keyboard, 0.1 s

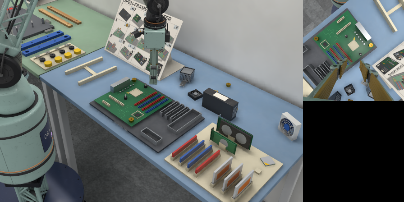R 15 849 1288, -1 100 1, 2 -1 100, 54. Base. Camera 1744, 0 61 79, 100 -1 0

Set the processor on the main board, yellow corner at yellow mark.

> d17 r1 s16 q4
